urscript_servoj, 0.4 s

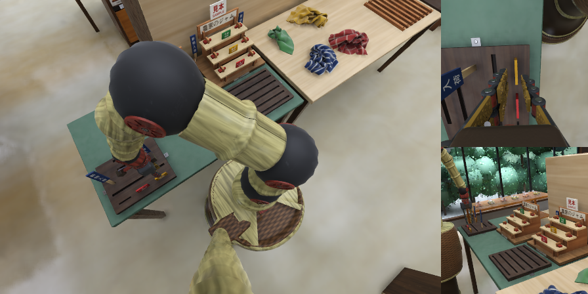R joints -43 3 43 107 -1 27 133, 346 289 97, 0 -1 -100, -100 -1 0, 24. Torso joints 248. Base. Camera 20 164 911, 30 -21 -93, -57 -82 0
servoj([-0.7457, 0.0513, 0.7505, 1.8686, -0.0194, 0.4742, 2.3280])
rq_move(209)
set_torso([0.248])
set_base([0.000, 0.000, 0.0000])

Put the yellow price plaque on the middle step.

servoj([-0.7504, 0.1069, 0.7920, 1.8456, -0.0008, 0.3937, 2.3237])
set_base([0.000, 0.000, 0.0004])
